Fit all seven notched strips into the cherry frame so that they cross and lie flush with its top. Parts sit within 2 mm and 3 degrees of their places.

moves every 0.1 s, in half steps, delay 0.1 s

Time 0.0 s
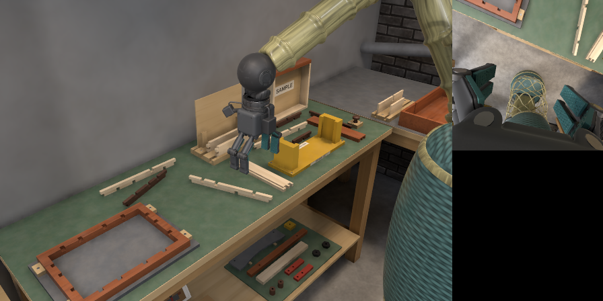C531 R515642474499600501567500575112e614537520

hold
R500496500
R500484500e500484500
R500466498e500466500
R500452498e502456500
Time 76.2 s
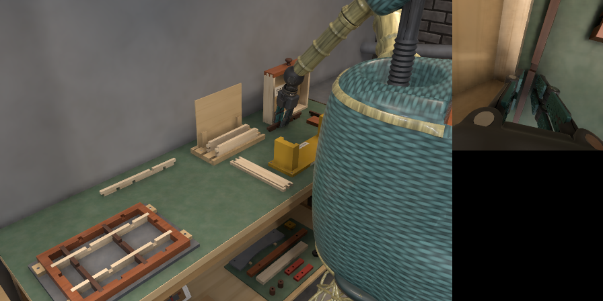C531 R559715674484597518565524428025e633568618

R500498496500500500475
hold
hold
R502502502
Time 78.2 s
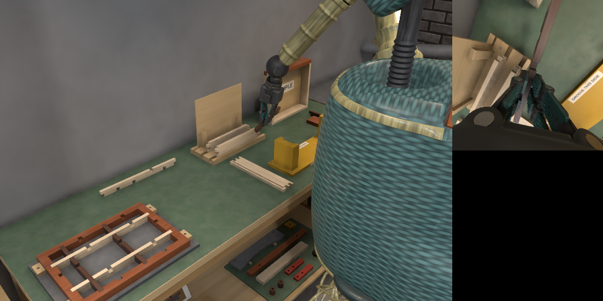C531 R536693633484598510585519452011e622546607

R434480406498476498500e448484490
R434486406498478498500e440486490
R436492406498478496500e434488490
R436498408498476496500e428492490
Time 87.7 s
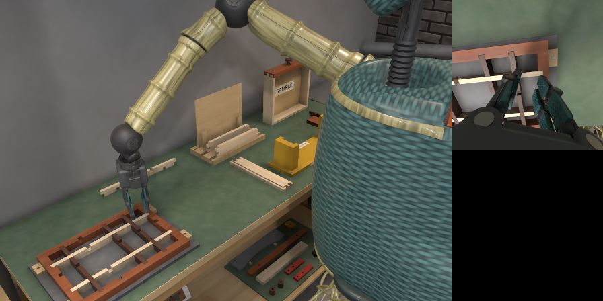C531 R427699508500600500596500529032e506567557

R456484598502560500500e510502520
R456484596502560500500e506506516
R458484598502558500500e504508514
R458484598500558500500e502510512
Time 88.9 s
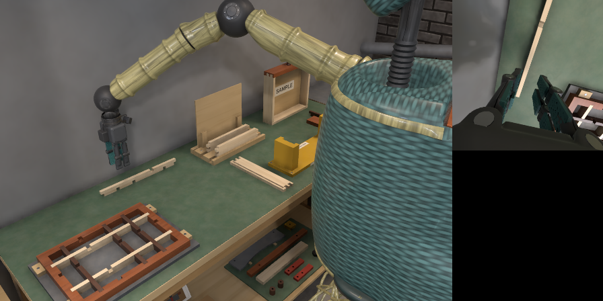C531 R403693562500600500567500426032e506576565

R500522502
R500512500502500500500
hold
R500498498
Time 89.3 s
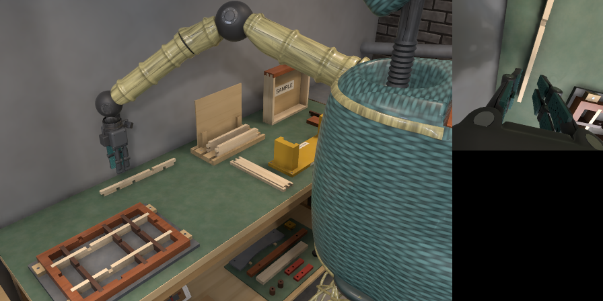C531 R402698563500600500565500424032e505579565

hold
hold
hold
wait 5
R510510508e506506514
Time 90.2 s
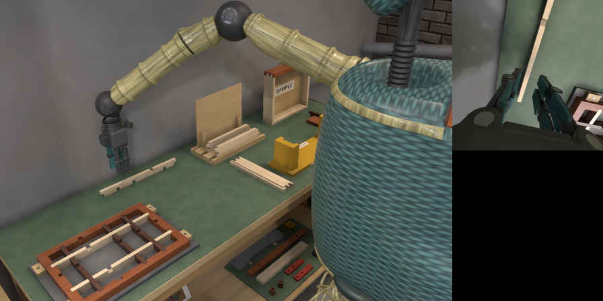C531 R402698563500600500565500424032e505578564

R520522518
R530526528
R536522530
R538518530
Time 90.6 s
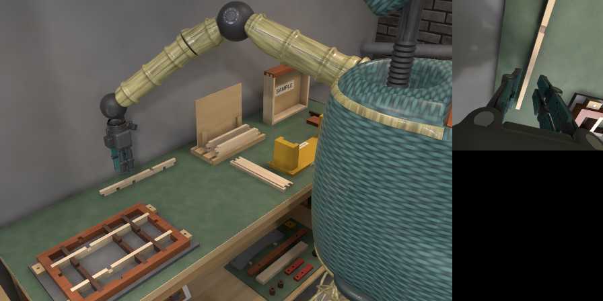C531 R406702567500600500565500424032e507579568

R538518532
R538522534e522502532
R534528530
R524536520
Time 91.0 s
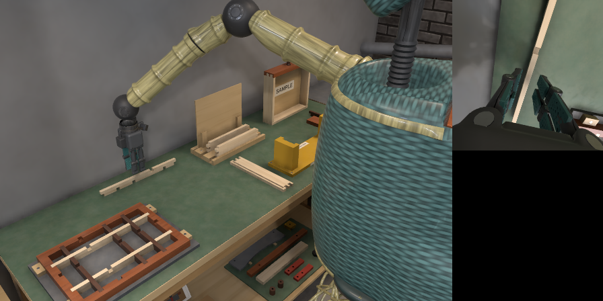C531 R414706574499600500565500424032e511578573

R510540508
R502536500
R500524500
R502512500
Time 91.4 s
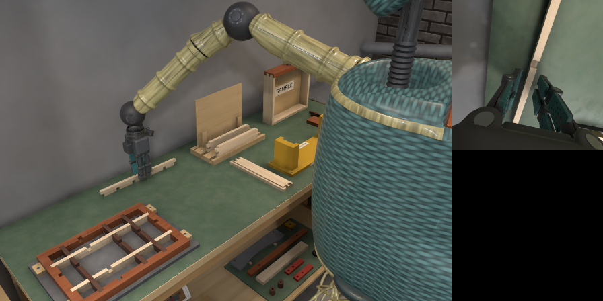C531 R417714576500600500566500424032e511582575

hold
hold
R500500500500500500468
R500500500
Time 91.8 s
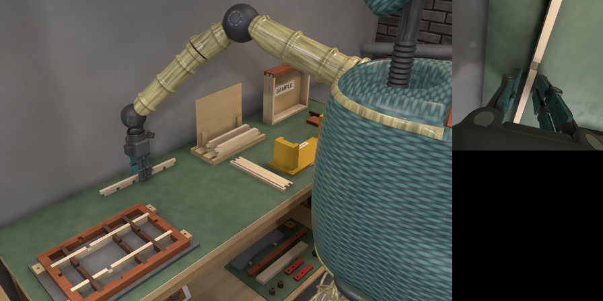C531 R418715576500600500565500424032e511583575

hold
hold
hold
hold
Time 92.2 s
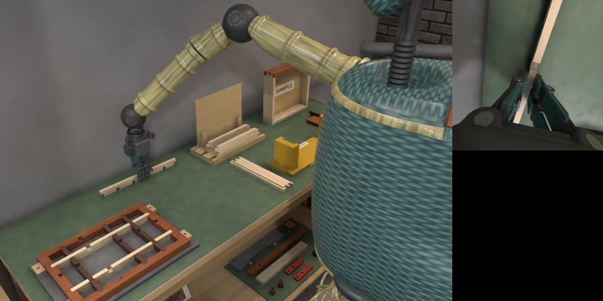C531 R418716576500600500565500424011e511583575

hold
R500478498500498500500
R500458494500494500500e512476504
R498446474500476500500e514470502
R498450452500456500500e508472496
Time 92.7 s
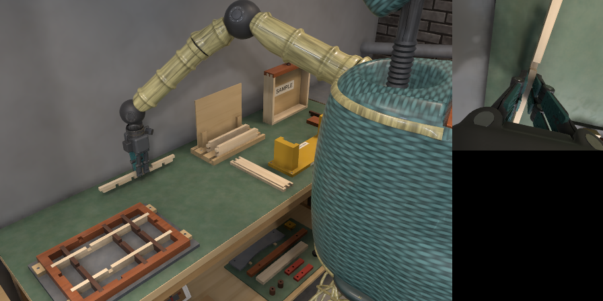C531 R418710575500600500569500427011e512580576

R494460436500444500500e504478492
R494472428500438500500e500490494
R496480426500436500500
R496484428500436500500
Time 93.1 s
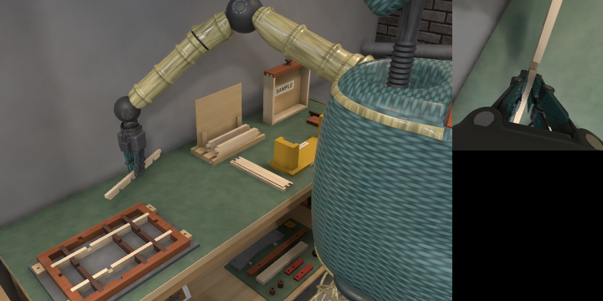C531 R416702561499600500593501462011e513575574

R496488426498434500500e492506494
R494490426498434500500e492510496
R494492430500436500500e490510492
R496492428500436500500e488508488
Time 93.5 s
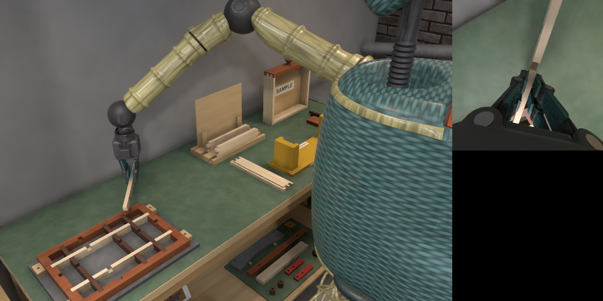C531 R415700546499600500599501511011e512575572

R496492426500436500500e486510488
R494492426498436500500e484512486
R496494428498436500500e484514486
R496492428500436500500e484514484
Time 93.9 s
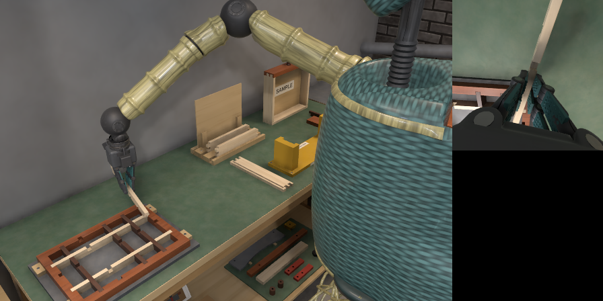C531 R414698530500600500583500556011e509577569

R496490426500436500500e484512482
R494490426498434500500e482514480
R494492428498436500500e482516482
R496494428500436500500e482516480
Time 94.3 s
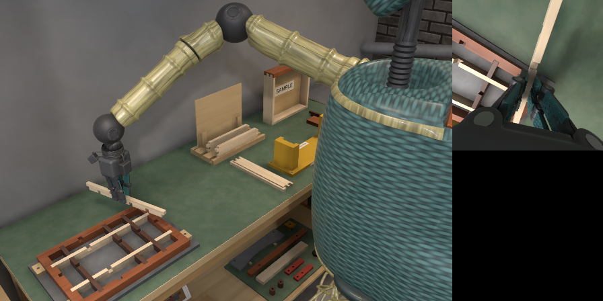C531 R413696514500600500546500589011e505580565

R496492428500436502500e480516476
R496492426500436502500e480518476
R496492426500436500500
R496492428500434500500
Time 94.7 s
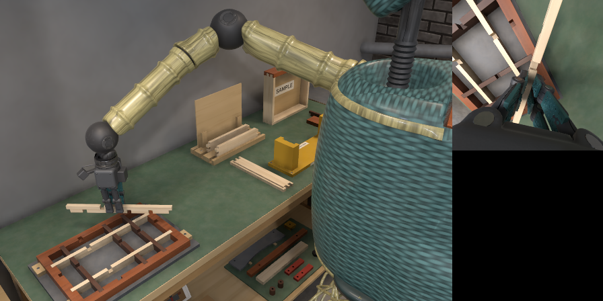C531 R412695499499600500500500600011e501583561

R494490428498434500500e480518472
R496492428498436500500e480522472
R496496432500440500500e480522470
R496502436500444502500e480522470
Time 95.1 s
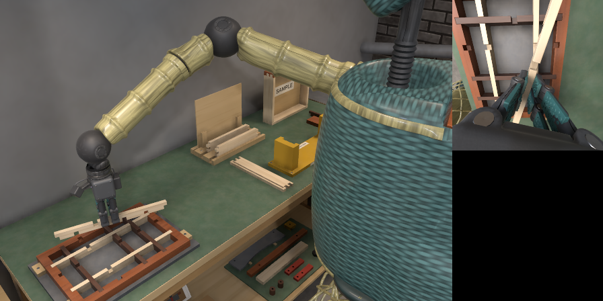C531 R411693483500600500453500588011e497587554

R496522456500460502500
R500540474498478500500
R500544492498490500500
R498536500
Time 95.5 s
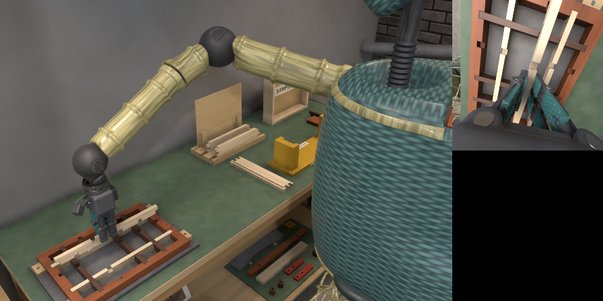C531 R411699475500600499432500573011e493593548

R500526500e494518498
R502520498e496516500
R502512500
hold
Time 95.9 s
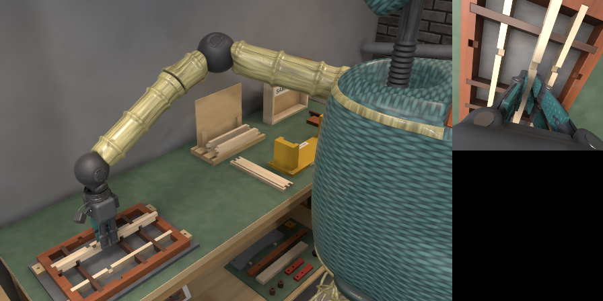C531 R411705475500600499431500573011e492597548

R500498500
hold
hold
hold
hold
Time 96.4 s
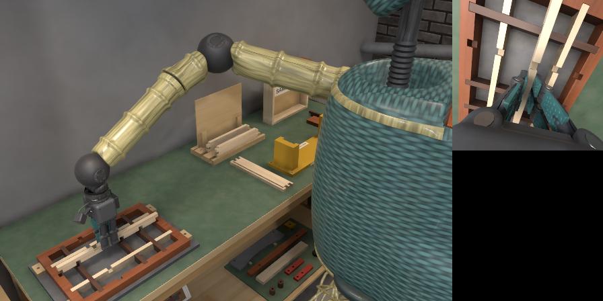C531 R411705475500600499431500573011e492597548

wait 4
R500506502502500500500
R500512504
R498510502
R496506500
R496504496
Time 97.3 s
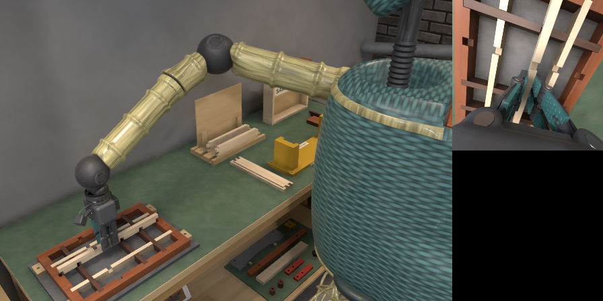C531 R410706475500600500431500573011e491598547

R500504494500500502500
R504506496
R506510498
R504512500
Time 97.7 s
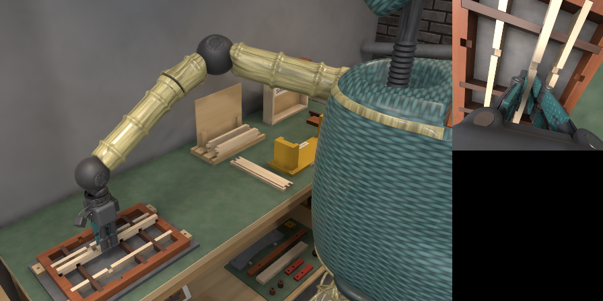C531 R410707475499600501431499573011e491598547

R502510504
R498506504
R496506504
R496504500500500500500
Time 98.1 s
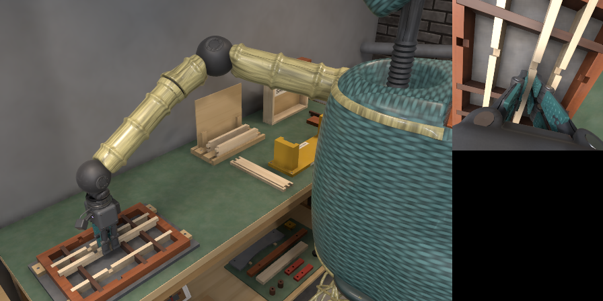C531 R410710475499600500431499573011e491599547

R498502496
R502502496
R504502496e500504502
R504504500e500506504
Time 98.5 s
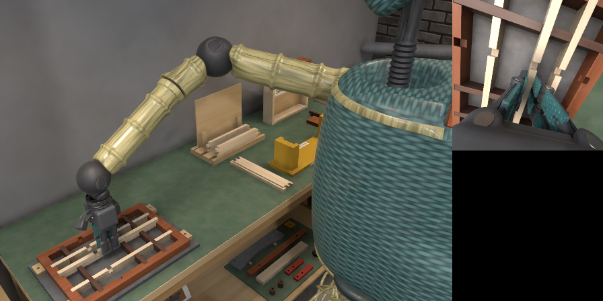C531 R410710475499600500432499573011e491599547

R502504504e500506504
R500504502
R498504502
R498504500
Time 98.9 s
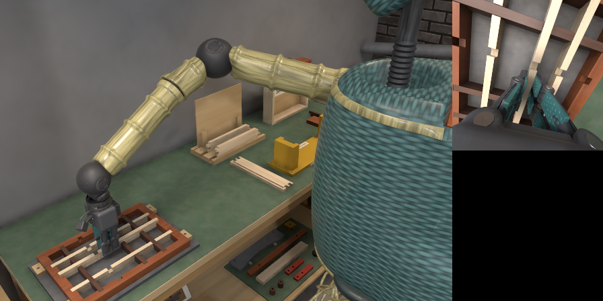C531 R410711475499600500431499573011e490601547

R498504498
R500508498
R500508500
R500506500
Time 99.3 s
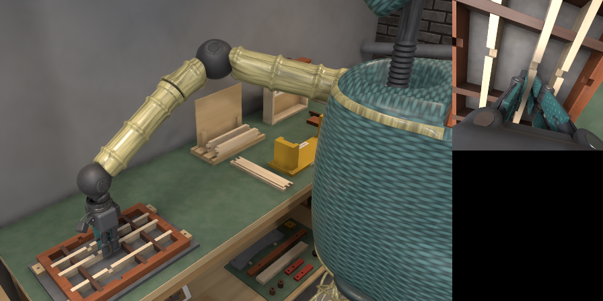C531 R410712475499600500431499573011e490601547

hold
hold
R500502500500500500511
R500500500
hold
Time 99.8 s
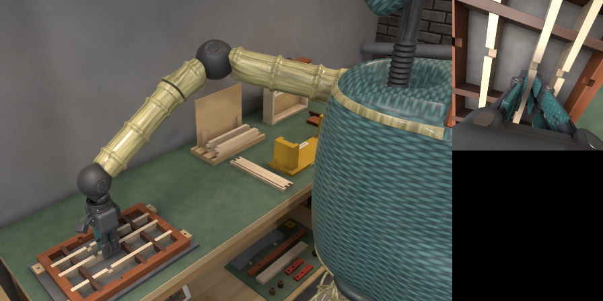C531 R410713475499600500431499573012e490601546

hold
hold
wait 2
R500480500
R500462500
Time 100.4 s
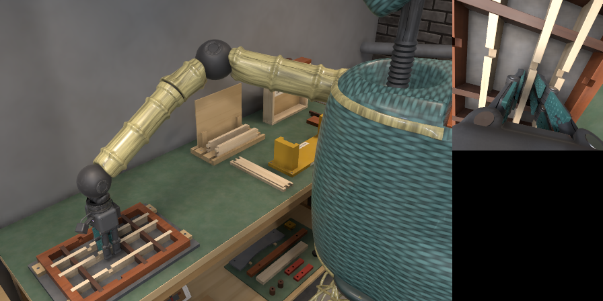C531 R410713475499600500431499573022e490601546

R500450500e508474508
R502450500e508476508
R500460500e508478506
R500474498e504486502
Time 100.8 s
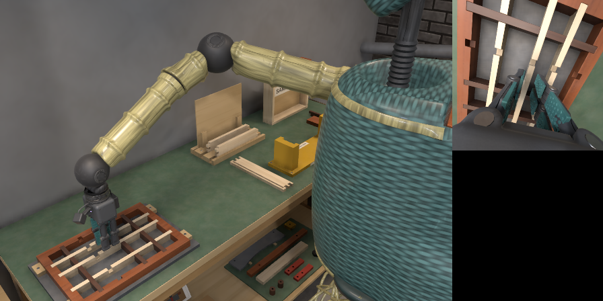C531 R410703475499600500431499573022e492596548

R500488498
R500496500
hold
hold
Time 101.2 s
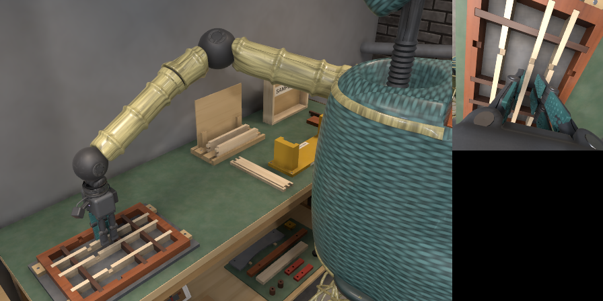C531 R410700475499600500431499573022e492594548

B500500499
B500500492
B500500480
B500500466
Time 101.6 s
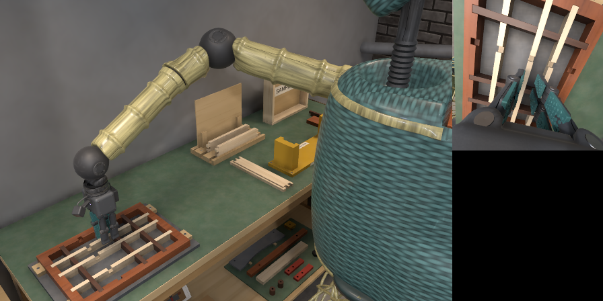C531 R411700478499600500433499574022e493594549

R502498504 B500500454
R502498504 B500500443
B500500434
R502500502 B500500429
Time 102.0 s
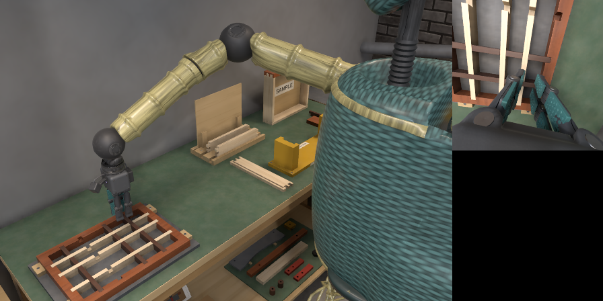C531 R418700506499600501444499583022e508594562

B500500426
B500500426
B500500430
B500500435
